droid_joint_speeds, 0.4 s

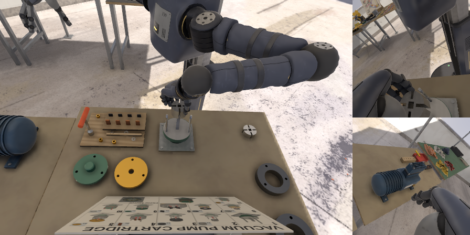R joints 105 33 -75 111 -106 98 -106, 510 -85 1177, 0 0 -100, 100 0 0, 96, tips 15 -12 123, 21 106 124, 4 106 125, -13 107 122, -28 104 102. L joints 69 111 -71 133 132 -78 -71, 231 334 1023, -12 0 -99, 2 100 0, 48, tips 15 -16 124, 20 -79 126, 4 -80 126, -13 -72 122, -28 -74 109. Torso joints 700. Base. Camera 519 706 1490, -39 -53 -75, -84 53 6

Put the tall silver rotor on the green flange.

[0.00, 0.00, 0.00, 0.00, 0.00, 0.00, 0.00, 0.00, 0.000, 0.000, 0.000, 0.000, 0.000, 0.000, 0.000, 0.000, 0.000, 0.000, 0.000, 0.000, 0.000, 0.000, 0.000, -0.01, 0.02, -0.06, 0.00, -0.03, 0.05, -0.10, 0.65, 0.000, 0.000, 0.000, 0.000, 0.000, 0.000, 0.000, 0.000, 0.000, 0.000, 0.000, 0.000, 0.000, 0.000, 0.000, 0.000, 0.000, 0.000, 0.000]
